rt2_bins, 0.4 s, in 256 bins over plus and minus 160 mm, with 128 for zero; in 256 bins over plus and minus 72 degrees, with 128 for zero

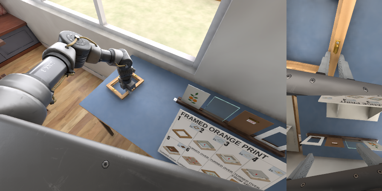R 418 -447 404, 0 0 -100, 0 100 0, 110. L 573 246 32, 0 0 -100, -46 -89 0, 21. Base. Camera 118 18 746, 53 14 -84, 26 -97 0

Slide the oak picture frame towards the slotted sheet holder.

0 128 128 128 128 128 128 0 86 95 128 128 128 108 255 128 128 128
